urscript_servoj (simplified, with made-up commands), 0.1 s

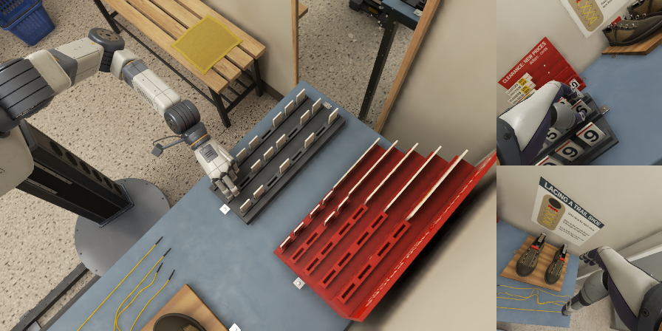R joints 125 18 -83 94 -91 97 -104, 497 6 506, 0 0 -100, 100 0 0, 96, tips 15 -12 123, 21 106 124, 4 106 125, -13 107 122, -28 104 102. L joints -47 28 36 122 59 -28 -18, 357 460 57, 43 2 -90, -90 -4 -43, 18, tips 16 -43 123, 21 -78 127, 4 -76 125, -9 -33 67, -20 -33 62. Torso joints 722. Base. Camera 713 439 990, -37 10 -92, 55 82 -13
right: servoj([2.1805, 0.3174, -1.4434, 1.6456, -1.5953, 1.6886, -1.8169])
right: rq_move(0)
right: set_thumb([0.015, -0.012, 0.123])
right: set_index([0.021, 0.106, 0.124])
right: set_middle([0.004, 0.106, 0.125])
right: set_ring([-0.013, 0.107, 0.122])
right: set_little([-0.028, 0.104, 0.102])
left: servoj([-0.8119, 0.4904, 0.6219, 2.1318, 1.0298, -0.4881, -0.3136])
left: rq_move(206)
left: set_thumb([0.016, -0.043, 0.123])
left: set_index([0.021, -0.078, 0.127])
left: set_middle([0.004, -0.076, 0.125])
left: set_ring([-0.009, -0.033, 0.067])
left: set_little([-0.020, -0.033, 0.062])
set_torso([0.722])
set_base([0.000, 0.000, 0.0000])

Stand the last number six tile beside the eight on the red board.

left: servoj([-0.8050, 0.4786, 0.6237, 2.1367, 1.0118, -0.4968, -0.3026])
left: rq_move(207)
left: set_thumb([0.016, -0.044, 0.123])
left: set_ring([-0.010, -0.033, 0.067])
left: set_little([-0.019, -0.034, 0.063])
set_base([0.000, 0.000, 0.0003])
